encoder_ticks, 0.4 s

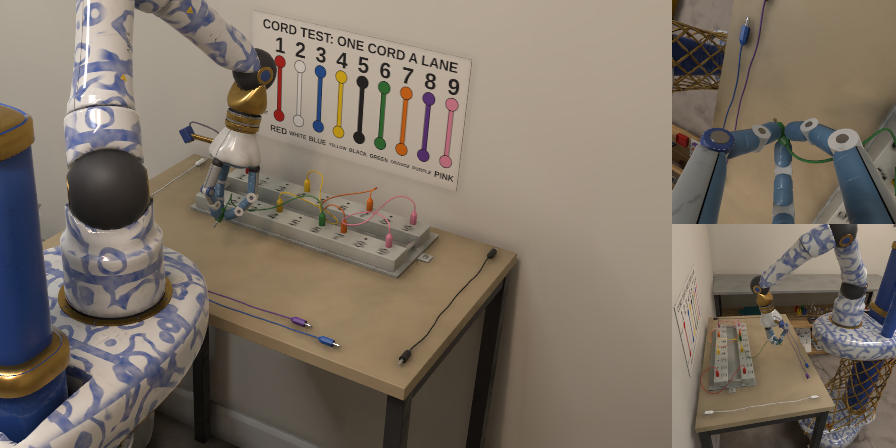R joints -42 42 -48 112 38 63 -15, 412 53 96, -29 7 -95, 93 -21 -30, 7, tips 0 -12 144, 10 4 144, -11 5 144. Torso joints 528. Base. Camera -867 -802 940, 78 39 -49, 47 -88 5
1567,2527,1498,3327,2483,2765,1873,7,0,-12,144,10,4,144,-11,5,144,528,0,0,2048

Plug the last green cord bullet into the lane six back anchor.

1660,2438,1529,3375,2436,2540,1549,0,0,1,136,-13,-5,128,12,-5,128,528,0,0,2048
